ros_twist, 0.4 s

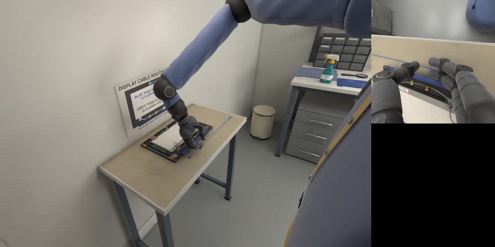R 670 -244 871, -14 -39 -91, -20 91 -36, 20, tips 0 -44 177, 15 -2 170, -15 -1 170. Base. Camera 164 329 1468, 61 -59 -52, -72 -70 -5

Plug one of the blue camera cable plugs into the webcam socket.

twist: {linear: {x: 0.000, y: 0.010, z: -0.021}, angular: {x: 0.00, y: 0.00, z: 0.02}}
gripper: {position: 0.016}
thumb: {thumb_x: 0.000, thumb_y: 0.000, thumb_z: 0.000}
index: {index_x: 0.000, index_y: 0.000, index_z: 0.000}
middle: {middle_x: 0.000, middle_y: 0.000, middle_z: -0.002}
cmd_vel: {linear: {x: 0.000, y: 0.000}, angular: {z: 0.000}}
